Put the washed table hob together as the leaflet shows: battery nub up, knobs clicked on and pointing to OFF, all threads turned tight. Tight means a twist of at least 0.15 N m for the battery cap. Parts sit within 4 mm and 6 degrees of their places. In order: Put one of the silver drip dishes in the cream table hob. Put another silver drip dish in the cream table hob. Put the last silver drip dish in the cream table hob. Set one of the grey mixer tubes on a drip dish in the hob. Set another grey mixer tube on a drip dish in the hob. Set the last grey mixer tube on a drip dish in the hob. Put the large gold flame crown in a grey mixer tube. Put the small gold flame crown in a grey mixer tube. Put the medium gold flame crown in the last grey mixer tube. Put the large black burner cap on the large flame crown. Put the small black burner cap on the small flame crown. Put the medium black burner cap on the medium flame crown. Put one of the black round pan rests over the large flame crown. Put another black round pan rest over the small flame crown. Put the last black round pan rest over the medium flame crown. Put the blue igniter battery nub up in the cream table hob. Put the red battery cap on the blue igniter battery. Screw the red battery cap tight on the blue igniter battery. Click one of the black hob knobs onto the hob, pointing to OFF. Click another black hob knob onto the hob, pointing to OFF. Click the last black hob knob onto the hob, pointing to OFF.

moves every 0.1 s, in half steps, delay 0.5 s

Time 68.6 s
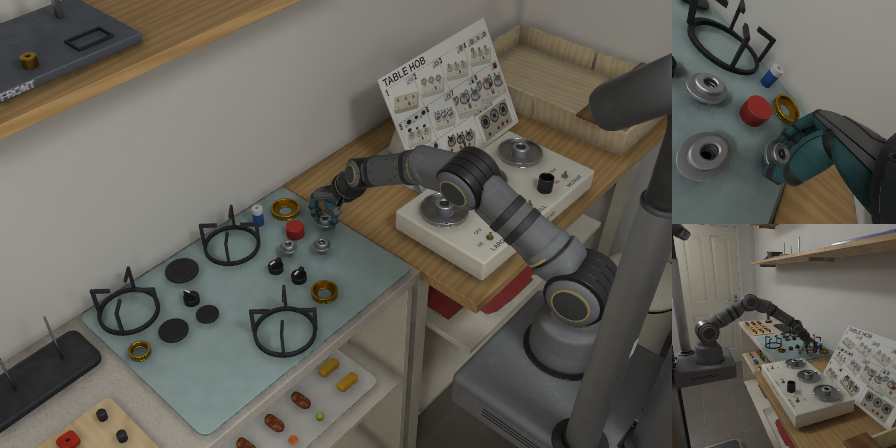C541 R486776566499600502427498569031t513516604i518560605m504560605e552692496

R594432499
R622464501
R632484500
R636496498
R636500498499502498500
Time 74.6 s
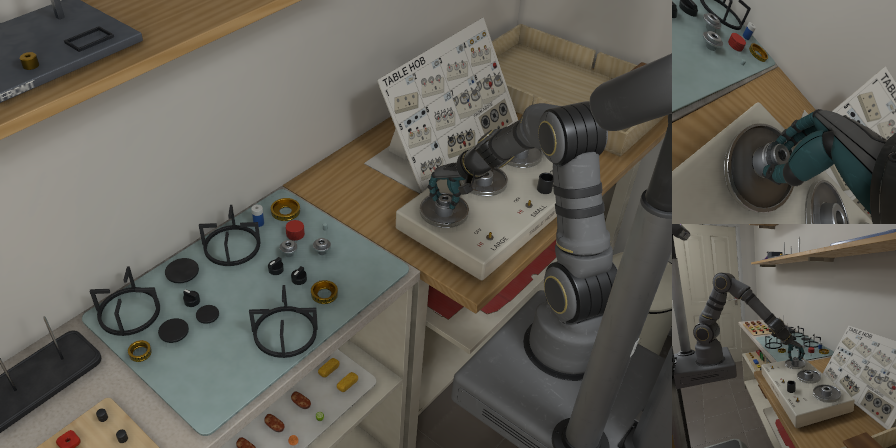C541 R553761564501600501429500571031t513516604i517559605m503559605e589665488

R500500500t500499500i500499500m500499500
Ri500501500m500501500
Rt500499500i500502500m500502500
Rt500499500i500502500m500503500
Rt500498500i500503500m500503500
Rt500493500i500510500m500509500
Rt500492500i500511500m500510500
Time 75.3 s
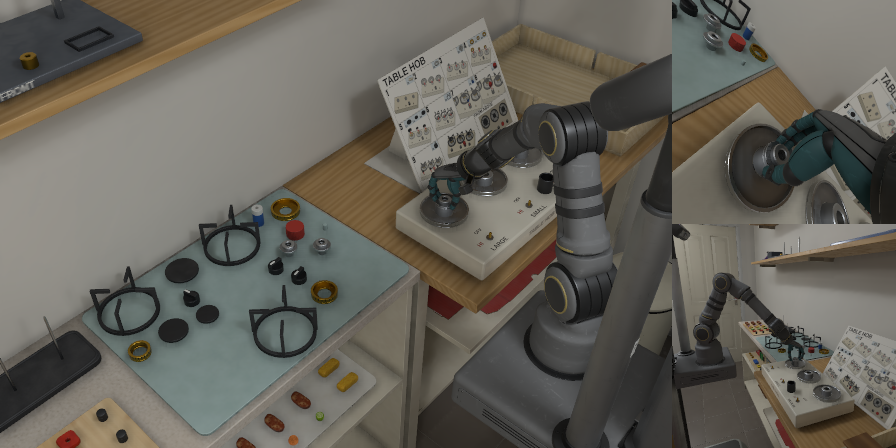C541 R553761564500600501429500571033t513514605i517560606m503560605e589665488

Rt500494500
hold
hold
hold
hold
hold
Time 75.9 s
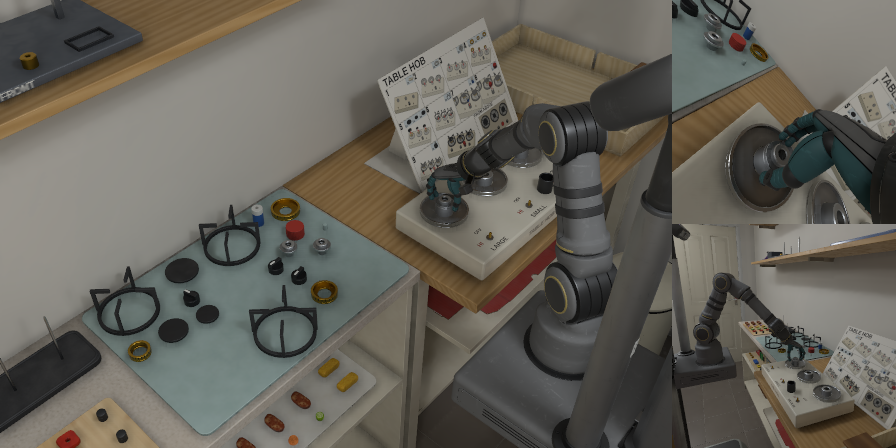C541 R553761564501600501429500571053t513506605i517572606m503572605e589665488

R498486501
R496464500
R475452495
R441460485
R405474477501498502500
R387488472
R382496471
R380500471
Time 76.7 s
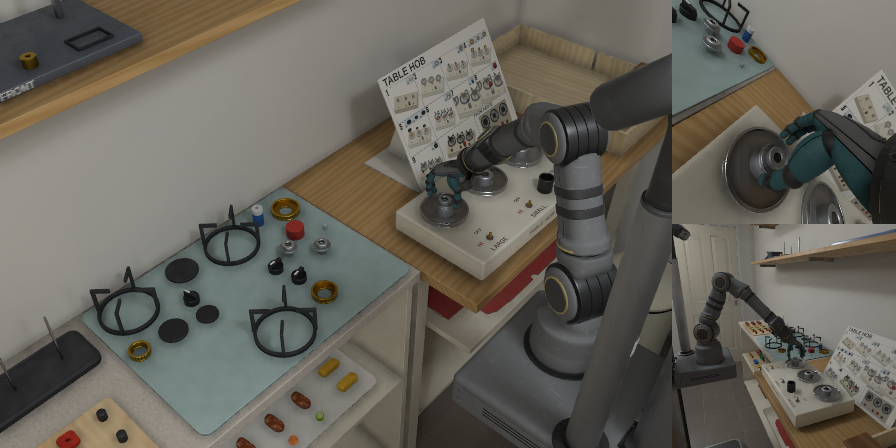C541 R552757563501600501429500571055t513505605i517573606m503573605e589664486

R379500470500498500500
R379500470
R382500471
R382500471499498503500
R383500470
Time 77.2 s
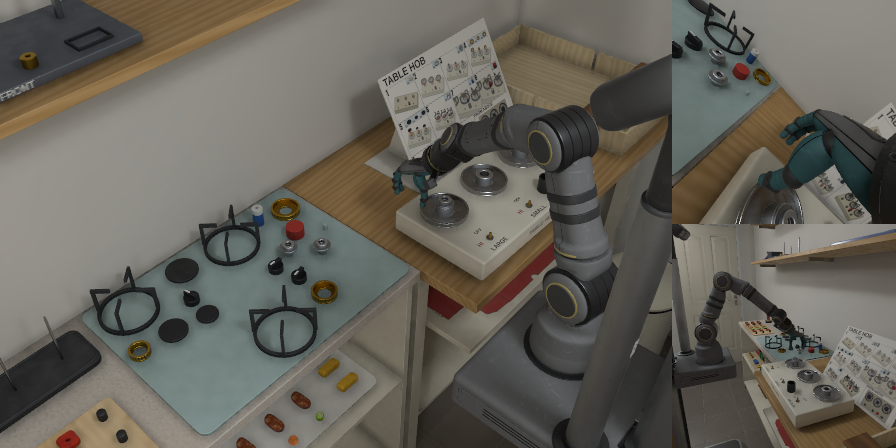C541 R532753558500600501429499570055t513505605i517573606m503573605e584664483

R386500471
R399500473
R418500479
R444500486
hold
